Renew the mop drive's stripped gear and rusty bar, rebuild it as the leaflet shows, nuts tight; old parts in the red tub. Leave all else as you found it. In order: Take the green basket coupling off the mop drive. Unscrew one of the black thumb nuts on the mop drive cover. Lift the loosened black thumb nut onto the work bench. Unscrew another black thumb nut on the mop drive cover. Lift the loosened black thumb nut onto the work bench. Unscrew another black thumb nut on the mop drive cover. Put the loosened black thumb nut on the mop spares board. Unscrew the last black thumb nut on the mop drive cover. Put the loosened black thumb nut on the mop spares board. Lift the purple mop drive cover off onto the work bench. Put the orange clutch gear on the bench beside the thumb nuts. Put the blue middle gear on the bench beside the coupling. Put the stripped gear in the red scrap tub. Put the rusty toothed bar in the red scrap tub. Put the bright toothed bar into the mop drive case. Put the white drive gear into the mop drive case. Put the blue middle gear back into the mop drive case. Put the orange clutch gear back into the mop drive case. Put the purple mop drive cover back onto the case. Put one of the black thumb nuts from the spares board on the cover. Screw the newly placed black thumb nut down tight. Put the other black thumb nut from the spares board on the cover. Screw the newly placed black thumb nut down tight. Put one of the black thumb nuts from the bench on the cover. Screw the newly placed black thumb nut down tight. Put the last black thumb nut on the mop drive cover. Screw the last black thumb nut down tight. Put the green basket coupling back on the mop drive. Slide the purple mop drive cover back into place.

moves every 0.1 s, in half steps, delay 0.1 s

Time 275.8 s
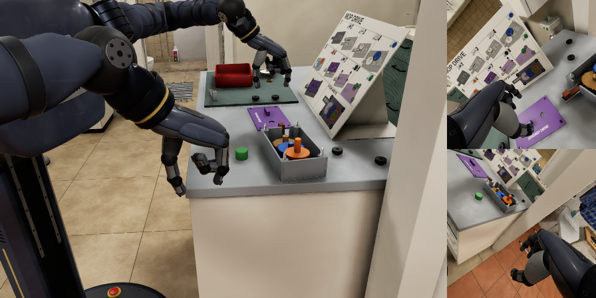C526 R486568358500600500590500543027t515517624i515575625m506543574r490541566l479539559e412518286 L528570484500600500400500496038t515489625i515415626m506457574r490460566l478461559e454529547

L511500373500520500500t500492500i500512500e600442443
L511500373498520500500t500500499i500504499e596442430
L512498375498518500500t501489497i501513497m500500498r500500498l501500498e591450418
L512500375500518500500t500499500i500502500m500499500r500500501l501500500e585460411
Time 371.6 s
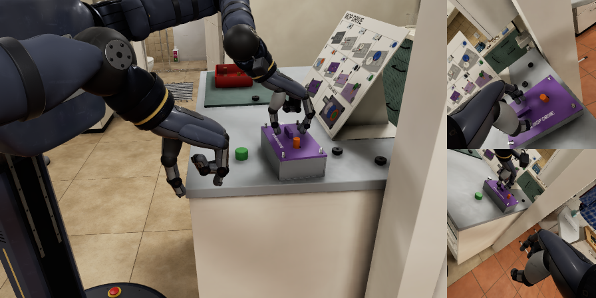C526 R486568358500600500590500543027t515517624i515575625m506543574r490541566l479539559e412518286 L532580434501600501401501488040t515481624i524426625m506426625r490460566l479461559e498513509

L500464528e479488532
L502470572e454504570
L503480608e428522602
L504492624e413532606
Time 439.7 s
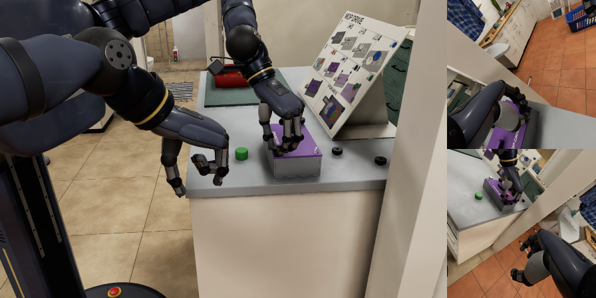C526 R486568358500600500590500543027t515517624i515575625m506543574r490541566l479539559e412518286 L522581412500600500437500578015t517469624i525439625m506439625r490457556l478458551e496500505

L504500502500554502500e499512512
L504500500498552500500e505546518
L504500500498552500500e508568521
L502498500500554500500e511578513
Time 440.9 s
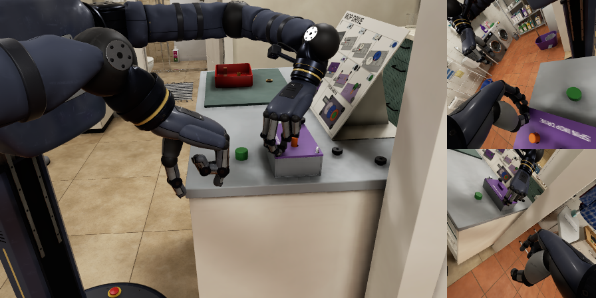C526 R486568358500600500590500543027t515517624i515575625m506543574r490541566l479539559e412518286 L523581412500600500572500569015t517469624i525440625m506439625r490457556l478458551e505528494

L500498500500500500500
hold
hold
Lt499488496i498506498m500506497
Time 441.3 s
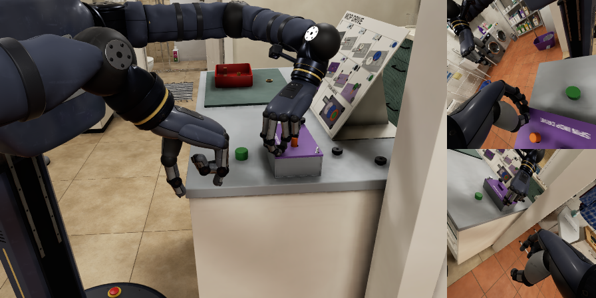C526 R486568358500600500590500543027t515517624i515575625m506543574r490541566l479539559e412518286 L523581412500600500573500569015t517469624i525439625m506439625r490457556l478458551e505528494

Lt500497499i500501499m500501499
L500500500500496500500t500501500i500499500m500499500
L500500500500486500500t500502500i500498500m500498500
L500500502502450500500t500503500i500497500m500497500
L498500502502414500500t500505500i500494500m500494500r500501501l500500501e474482568
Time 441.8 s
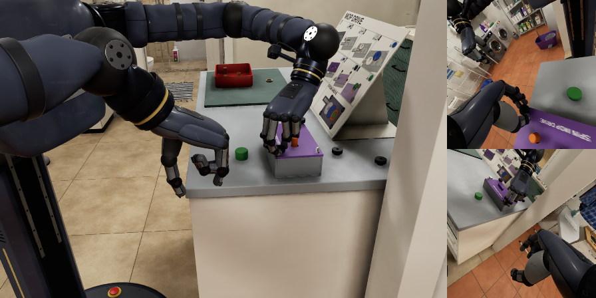C526 R486568358500600500590500543027t515517624i515575625m506543574r490541566l479539559e412518286 L523581412500600500565500576019t517471624i525437625m506437625r490457556l478458551e504528498

L498498502498406500500t499506500i499492500m500493500r500502503l501501504e468468571
L498498502498412500500t499504500i499494500r500502506l501503504
L498500500500420500500t499502500i499497500r500500505l500501504e479462536
L498500498500426500500r500500503l500500502
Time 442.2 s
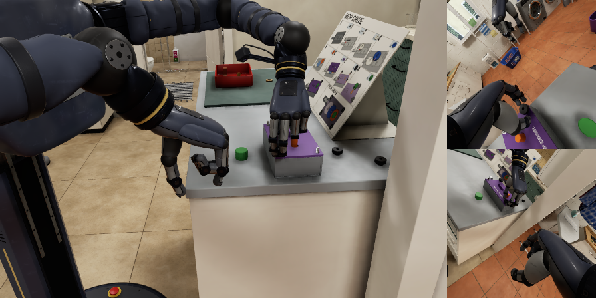C526 R486568358500600500590500543027t515517624i515575625m506543574r490541566l479539559e412518286 L523581413500600501503499600032t516477624i524429625m506430625r490459560l478461554e498521510

L498500498500430500500t499500500r500500502l501500502
L498500500500430500500r500500502l501500502e497506508
L498500500500428500500r500500502
L500500500500424500500r500500502l500500502
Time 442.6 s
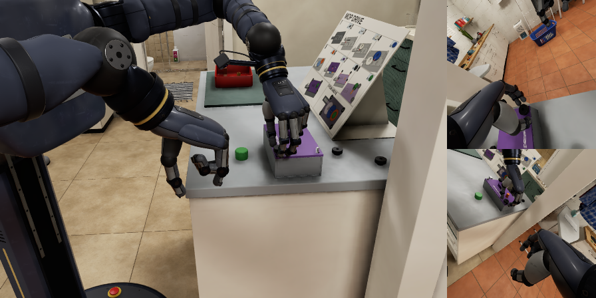C526 R486568358500600500590500543027t515517624i515575625m506543574r490541566l479539559e412518286 L523581412499600501451499587033t515477624i524429625m506430625r490459563l479460557e497520511

L502498498500420498500
L502500496500410498500e528498446
L500500498500398500500r500501501l501500501
L502498498500392500500e536494407
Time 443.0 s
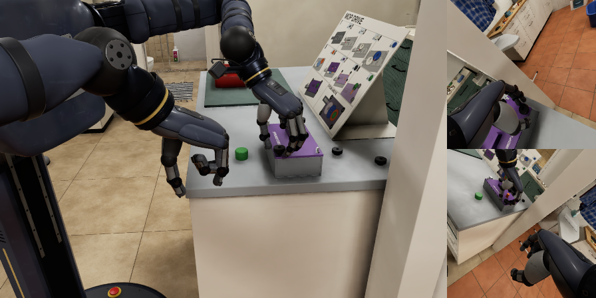C526 R486568358500600500590500543027t515517624i515575625m506543574r490541566l479539559e412518286 L523581412500600500408500540033t515477624i524429625m506430625r490459565l478461559e503520500

L502500498502390500500r500501501
L500500498504390500500e527500389
L498502498502390502500e515470390
L498502500502390502500e503442393
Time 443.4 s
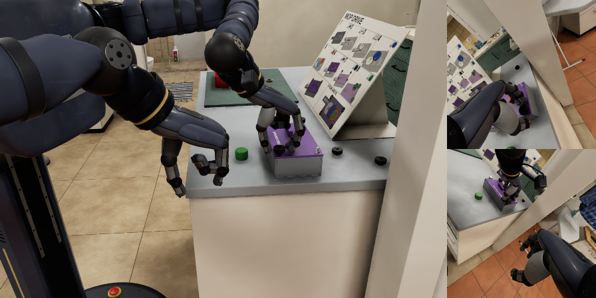C526 R486568358500600500590500543027t515517624i515575625m506543574r490541566l479539559e412518286 L523581412500600499405500469033t515477624i524429625m506430625r490460566l479461559e508520484

L500498500504388502500e492430400
L500498500502388502500e484434407
L500498500502398502500e480444425
L502496500500428500500
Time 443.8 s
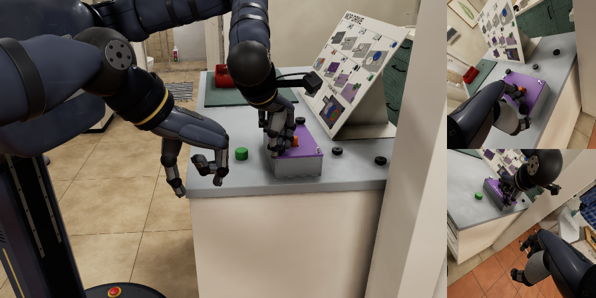C526 R486568358500600500590500543027t515517624i515575625m506543574r490541566l479539559e412518286 L523582412500600500469500405033t515477624i524429625m506430625r490460566l479461559e505504459

L502496500500462500500
L500500502500484502500e499500492
hold
hold
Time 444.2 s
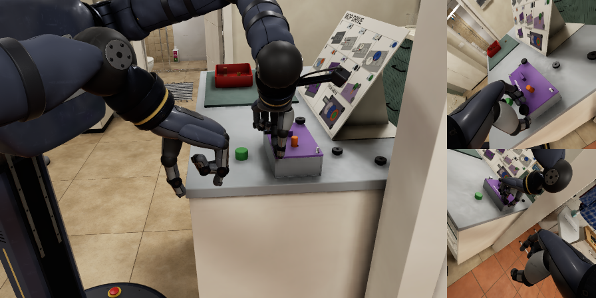C526 R486568358500600500590500543027t515517624i515575625m506543574r490541566l479539559e412518286 L523581412500600500495500400033t515477624i524429625m506430625r490460566l479461559e505504457

hold
Lt500496500i500504500m500504500
L500500500500502500500
Lt500496500i500504500m500504500
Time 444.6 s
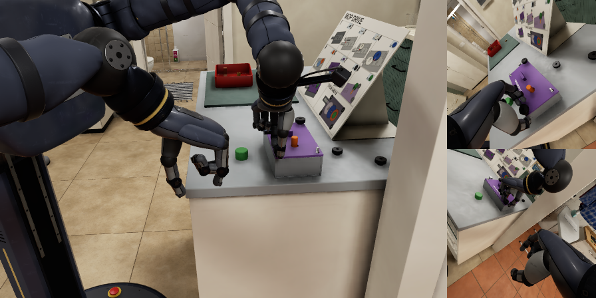C526 R486568358500600500590500543027t515517624i515575625m506543574r490541566l479539559e412518286 L523581412500600500495500400029t515475624i524431625m506431625r490460566l479461559e505503456

L500500500500502500500t500496500i500504500m500504500
Li500504500m500504500
L500500500500502500500t500497500i500504500m500504500
Lt500497500i500504500m500499500
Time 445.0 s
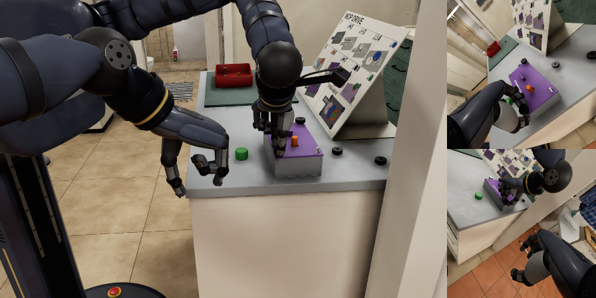C526 R486568358500600500590500543027t515517624i515575625m506543574r490541566l479539559e412518286 L523581412500600500494500400020t515471624i524436625m506435625r490460566l479461559e505503457

L500500500500510500500t500496500i500505500m500499500
L500500500500548500500t500498499i500501499m500502499
L498500500500590500500t501491497i499504498m500507498r500500498l500500498
L496500502500610500500t501486495i499506497m499509497r500500497e494466549
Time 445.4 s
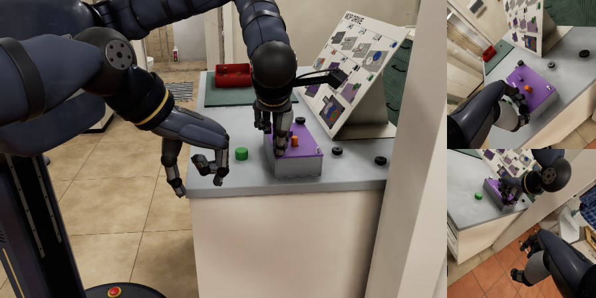C526 R486568358500600500590500543027t515517624i515575625m506543574r490541566l479539559e412518286 L523581412500600500468500405018t516469624i524438625m506436625r490460566l479461559e505501460

L498498502500612500500t500485495i499507498l500500497
L498498502500612500500t499484495i499508498m500508497r500500497e492476575
L500498502498612500500t499483494m500508497r500500497l501499498
L500498502498612500500l501499498
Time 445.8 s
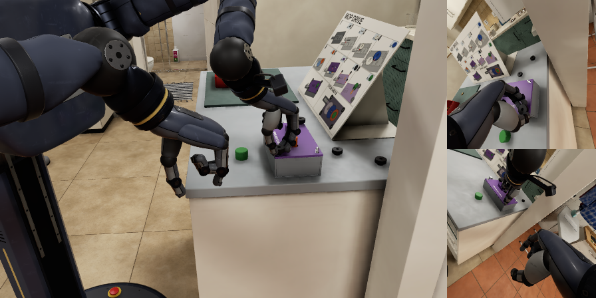C526 R486568358500600500590500543027t515517624i515575625m506543574r490541566l479539559e412518286 L523582412500600500407500462015t517468624i524439625m506437625r490460562l479460556e503496476

L500498502498612500500m500509497r500500497l501499498e488526617
L500498502500612498500
L500498504498606498500i498508497r500499497l500500498e472516595
L502498502498588500500
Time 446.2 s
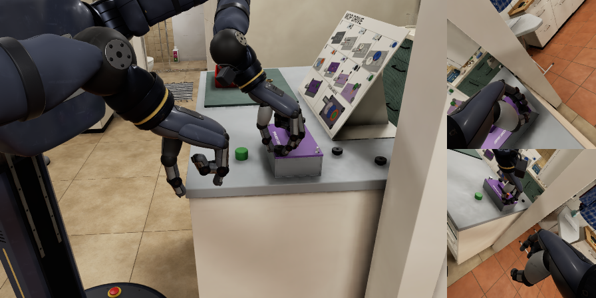C526 R486568358500600500590500543027t515517624i515575625m506543574r490541566l479539559e412518286 L523582412500600501411500545015t517467624i524439625m507437625r490460559l479459554e499500499

L502498502498570500500t499483494r500499498l500500498
L502498502498562500500
L504498502500558500500
L504498500500554500500t499483494m499509496r500499499l500499499e499514512
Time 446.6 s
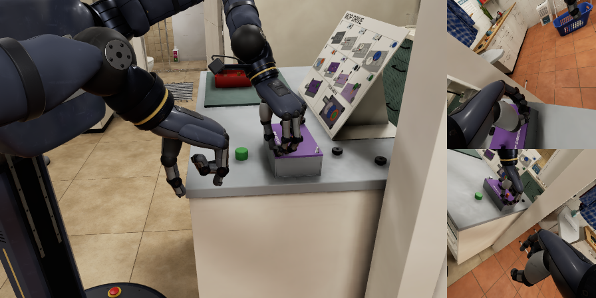C526 R486568358500600500590500543027t515517624i515575625m506543574r490541566l479539559e412518286 L522582412500600500442500582015t516468624i523439625m507437625r490459557l479459552e496500504

L504498498498552500500e506550522
L502498500498552502500t498486496i499506499m499508497e508570525
L502498502500554500500t498489497i500504499m500506498r499499499e509574517
L500498500500566500500t498488496i500505498m500507497e514582501
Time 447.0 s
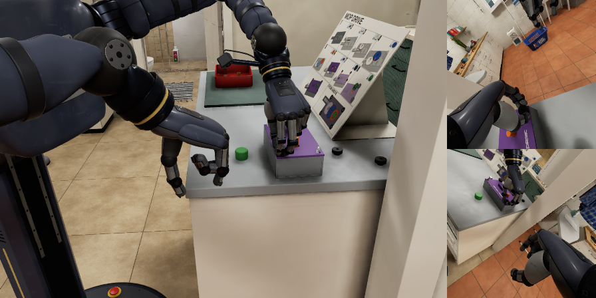C526 R486568358500600500590500543027t515517624i515575625m506543574r490541566l479539559e412518286 L523581412500600500484500599015t516468624i523439625m506437625r490458556l478458551e498512509

L500500500500580500500t498486496i499506498m500508497e520586480
L502500500500590500500t499483494i499507498m500509496r500499500
L502500500500600500500t499482494
L500500498500594500500
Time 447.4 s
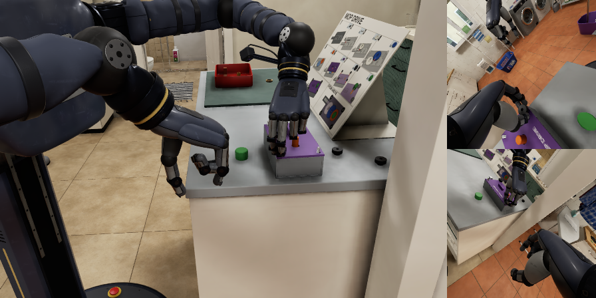C526 R486568358500600500590500543027t515517624i515575625m506543574r490541566l479539559e412518286 L523582412500600500544500590015t515468624i524439625m506437625r490457556l478458551e503526500

L500498496500556500500t500483494
hold
Lt499487496i499505499m499508497
Lt499489496i499504498m500507497
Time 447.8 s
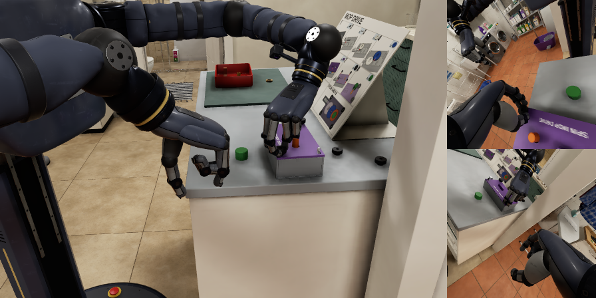C526 R486568358500600500590500543027t515517624i515575625m506543574r490541566l479539559e412518286 L523582412500600500572501569015t515468624i524440625m506437625r490457556l478458551e505528494

hold
Lt500494498i500502499m500504498
Lt500499500i500500501m500501500
Lt500501500i500499500m500499500
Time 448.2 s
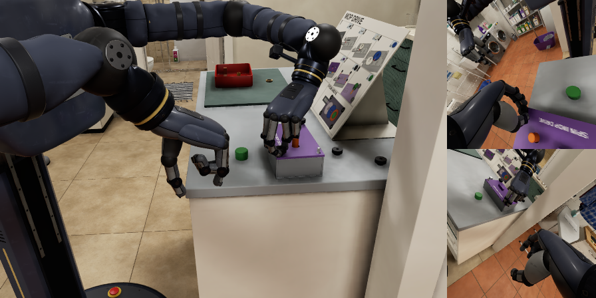C526 R486568358500600500590500543027t515517624i515575625m506543574r490541566l479539559e412518286 L523582412500600500572500569016t515469624i524439625m506437625r490457556l478458551e505527494

L498498502500496500500t500502500i500498500m500497500
L500500502500474500500t500503500i500496500m500496500
L500500502500432500500t500506500i500492500m500494500r500501502l500501501e481488558
L498500502500406500500m500496500r500503503l500501503
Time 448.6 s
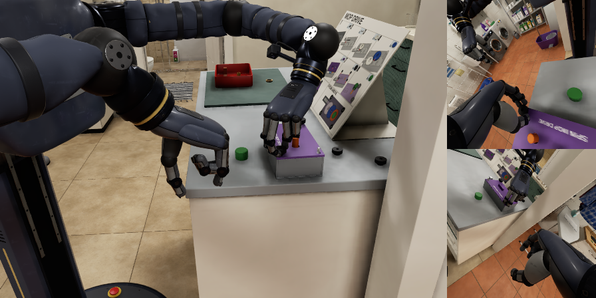C526 R486568358500600500590500543027t515517624i515575625m506543574r490541566l479539559e412518286 L524582412500600500561500580022t515471624i524436625m506433626r490457556l478458551e503526500

L498498502500408498500r500502506l500501503e471464561
L498500500500416498500r500501505l501502506
L498500498498424500500l500500503
L498500498498430500500r500500502l500500503e487464515
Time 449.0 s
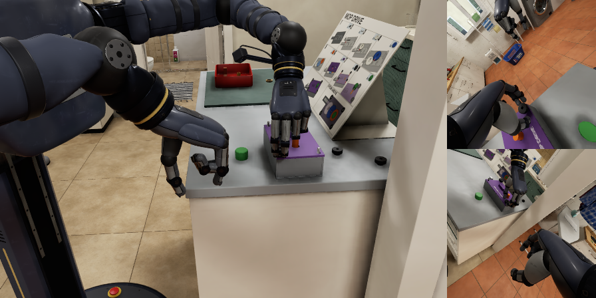C526 R486568358500600500590500543027t515517624i515575625m506543574r490541566l479539559e412518286 L523582412500600501497499600031t515476624i524430625m506430625r490459562l478461556e498519510

L500500500500432500500r500500502l500500502
L498500498500430500500r500500502l501501503e500502502
L498500498500426500500r500500502
L502498500500422500500r500500502
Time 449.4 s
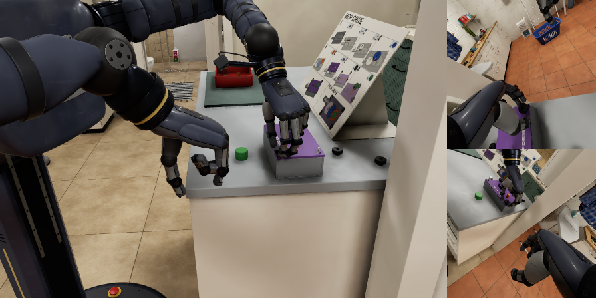C526 R486568358500600500590500543027t515517624i515575625m506543574r490541566l479539559e412518286 L523582412500600501453499588031t515476624i524430625m506430625r490459564l478461559e497517511

L502498498500414500500
L500500498500402500500e531498435
L502500496500396498500
L502500498502392500500e534496399
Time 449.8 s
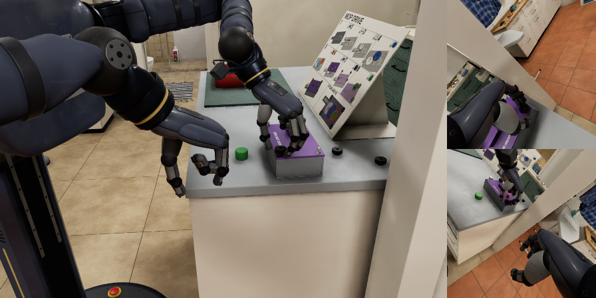C526 R486568358500600500590500543027t515517624i515575625m506543574r490541566l479539559e412518286 L523581412499600500409500541031t515476624i524430625m506430625r490459566l479461560e502517502

L500502498502388500500
L500500498502388500500e521496392
L500500498502390502500e511470393
L500500500502390502500e497440396
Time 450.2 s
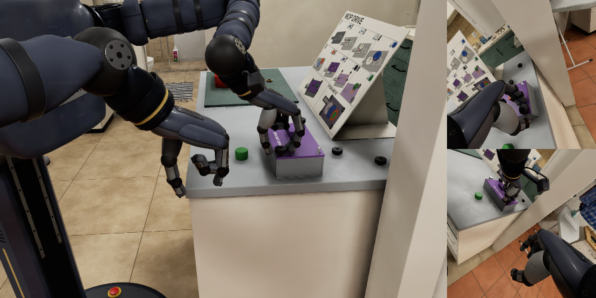C526 R486568358500600500590500543027t515517624i515575625m506543574r490541566l479539559e412518286 L523582411500600499413500451031t515476624i524430625m506430625r490459566l479461560e508515475

L498500500502390502500e488434403
L500498500502388502500e481442413
L502496498502408502500e485468439
L500498498500442502500e493492468
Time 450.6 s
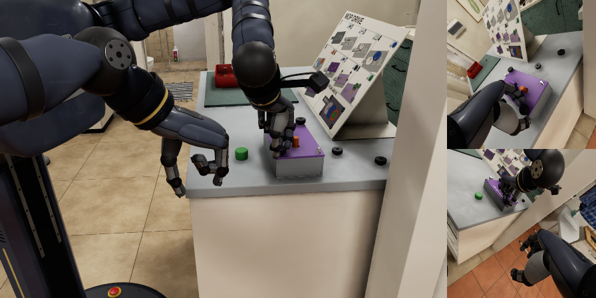C526 R486568358500600500590500543027t515517624i515575625m506543574r490541566l479539559e412518286 L524582411501600500476500403031t515476624i524430625m506430625r490459566l479461560e505504458

L500498500500472502500
L500498502500490500500
hold
hold
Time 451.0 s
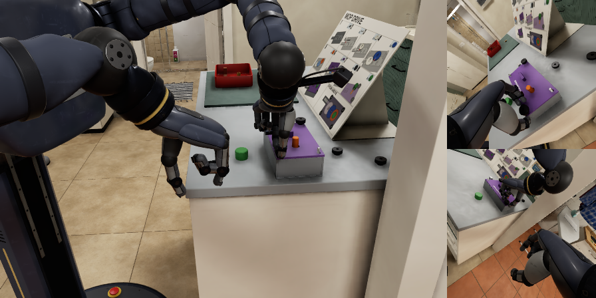C526 R486568358500600500590500543027t515517624i515575625m506543574r490541566l479539559e412518286 L524581411500600500496500400031t515476624i524430625m506430625r490459566l479461560e505504456

hold
L500500500t500496501i500504501m500505500
L500500500500502500500
Lt500496500i500505500m500505500
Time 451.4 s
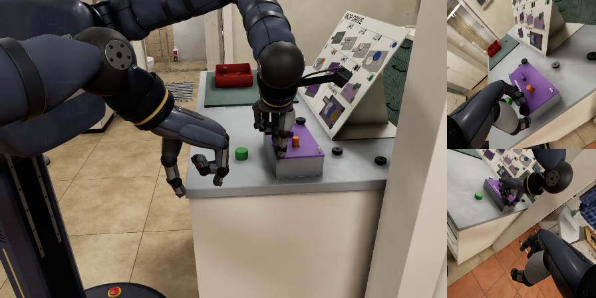C526 R486568358500600500590500543027t515517624i515575625m506543574r490541566l479539559e412518286 L524581411500600500495500400026t515474625i524433626m506433626r490459566l479461560e505504456

L498500500500502500500t500494500i500507500m500506500e498494498
Lt500494500i500507500m500505500e498494500
L500500500500502500500t500498500i500506500m500506500
Lt500496499i499503499m500503499
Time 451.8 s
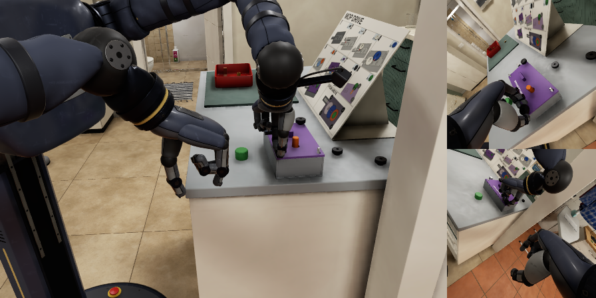C526 R486568358500600500590500543027t515517624i515575625m506543574r490541566l479539559e412518286 L523581411500600500494500400018t515471625i524438626m507437626r490459566l479461560e505503456

L500500500500510500500t501488496i499506497m499506497r500500498l500500498
L500502500500550500500t502480493i498509496m499508495r500500497
L500500500500590500500t502478492i498510496m499509495l501500497e495470531
L498498500500608500500i498510497m500509496r500500497l501499497
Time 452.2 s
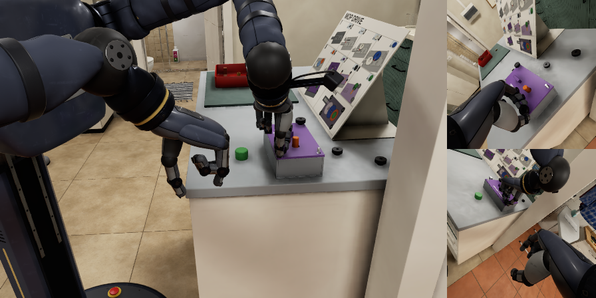C526 R486568358500600500590500543027t515517624i515575625m506543574r490541566l479539559e412518286 L524582411500600500468500405015t516469624i524439625m506439625r490460564l479461558e504502457

L498498502500612500500t501480493r500500497e493468559
L498498502500612500500l501500498
L500500502500612500500r500500497l500500498
L498500502500612500500
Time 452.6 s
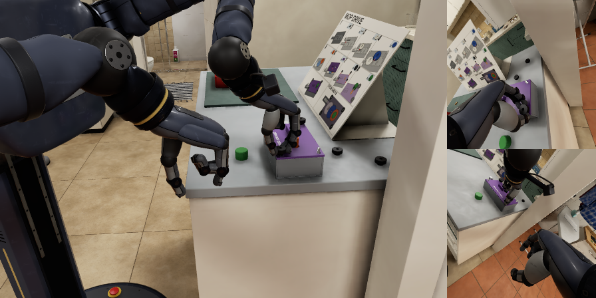C526 R486568358500600500590500543027t515517624i515575625m506543574r490541566l479539559e412518286 L523582411500600500404500473015t516469624i524439625m506438625r490460560l479460555e503495475

L500498502498612500500r500499497l500500498e488524619
L500500502498610500500
L500500502500606500500t500480493r500499498l500499498e476516592
L502498502500588500500
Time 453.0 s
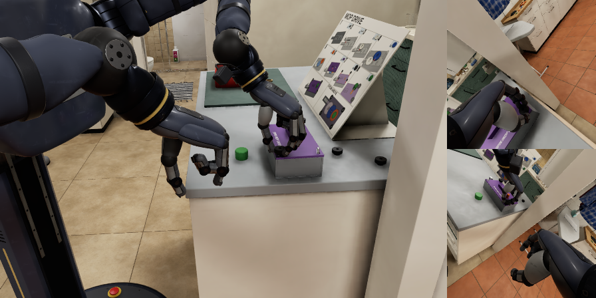C526 R486568358500600500590500543027t515517624i515575625m506543574r490541566l479539559e412518286 L523582412500600501416500554015t516469624i524439625m506438625r490459558l479460553e499499498

L502500502498568500500
L502500502498558502500r499499499l500499499e487490517
L502500502500556502500
L504500502500554500500e499514514
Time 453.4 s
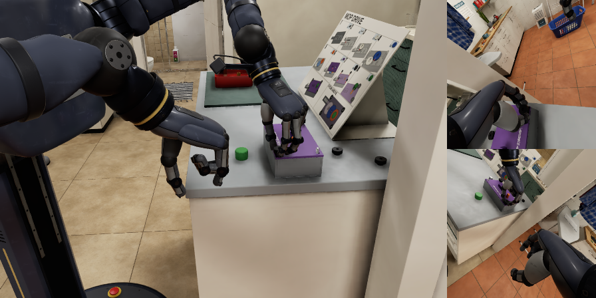C526 R486568358500600500590500543027t515517624i515575625m506543574r490541566l479539559e412518286 L523582412500600501451499587015t515469624i524439625m506438625r490458556l478459551e496497503

L504498500498552500500e506552526
L504498500498550500500e508572527
L502500502498552500500e510578519
L502500500500562500500e513582507
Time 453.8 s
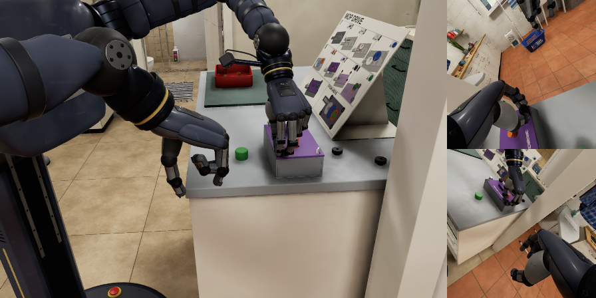C526 R486568358500600500590500543027t515517624i515575625m506543574r490541566l479539559e412518286 L523582412500600500488500599015t515469624i524439625m506438625r490458556l478459551e498511508

L502500500502576500500e519590486
L502500502500586500500
L502500502500598500500
L500500500500600500500
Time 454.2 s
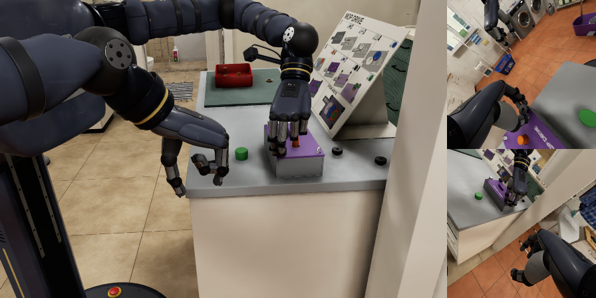C526 R486568358500600500590500543027t515517624i515575625m506543574r490541566l479539559e412518286 L524582412500600500550500587015t515469624i524439625m506438625r490458556l478459551e503526501

L498498496500566500500
hold
hold
hold
